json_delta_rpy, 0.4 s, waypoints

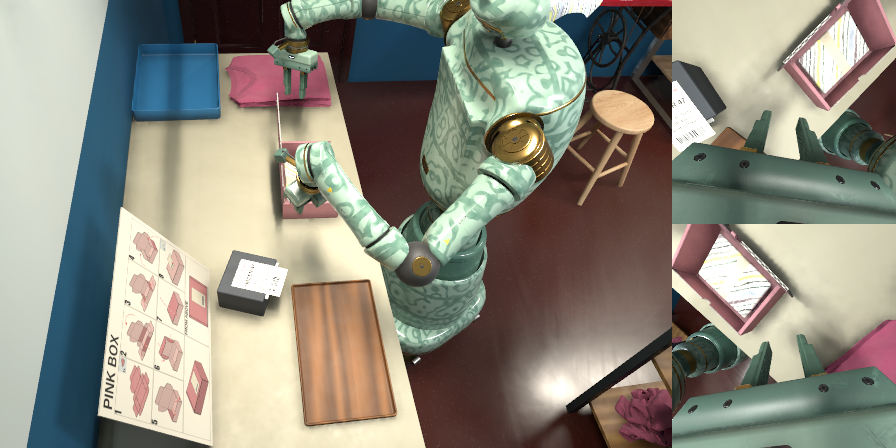R 494 -238 176, 1 27 -96, 83 -54 -14, 36. L 493 170 176, 2 -28 -96, -82 -55 15, 36. Base. Camera 603 947 1123, -14 -60 -79, -99 11 10

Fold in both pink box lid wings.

{"right": {"position": {"x": 39.5, "y": 10.8, "z": 18.9}, "rotation": {"roll": 5.3, "pitch": -8.5, "yaw": 23.5}}, "left": {"position": {"x": 38.0, "y": -9.8, "z": 18.1}, "rotation": {"roll": -4.8, "pitch": -9.0, "yaw": -23.0}}}
